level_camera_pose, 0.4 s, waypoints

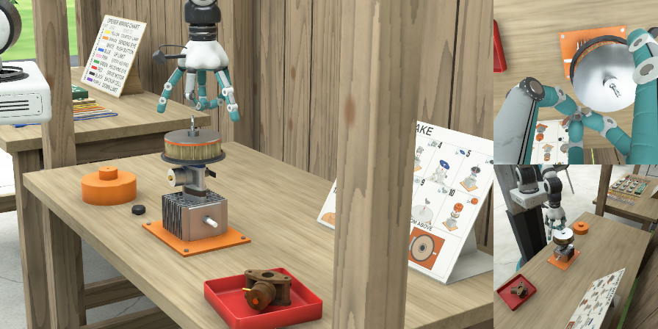R -91 349 1632, 0 100 -1, 47 0 88, 12, tips 0 -13 132, 90 -29 145, 9 12 132, -8 12 132, -90 -29 145. Base. Camera 1395, 0 28 96, 100 0 0
R477587658500600499547500588012t500500500i500500500m500500500r500500500l500500500 B500500500

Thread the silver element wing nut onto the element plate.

R470588670499600500547500588000t500504497m499498498r501498498
